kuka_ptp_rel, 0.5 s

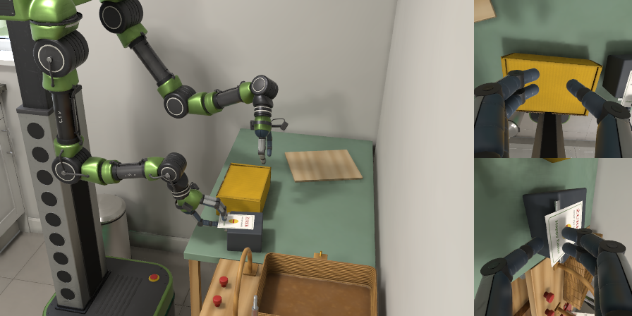R joints 1 -9 112 2 -87 -9, 541 -209 880, 81 11 -57, 57 7 82, 23, tips 0 -21 145, 12 20 146, -12 19 146. L joints -12 31 83 39 -98 111, 645 37 993, 9 0 -100, 0 -100 0, 36, tips 0 27 146, 12 -26 146, -12 -26 146. Torso joints 666. Base. Camera 885 -1588 1905, -18 85 -49, 98 21 1

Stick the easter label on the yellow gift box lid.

R: PTP_REL {A1 -0.03, A2 0.07, A3 -0.10, A4 -0.01, A5 0.04, A6 0.03}
R: GRIP(14.1)
R: SET_thumb({thumb_x 0.0, thumb_y 5.2, thumb_z -0.2})
R: SET_index({index_x 0.0, index_y -4.3, index_z -0.1})
R: SET_middle({middle_x 0.0, middle_y -4.4, middle_z -0.1})
L: GRIP(36.2)
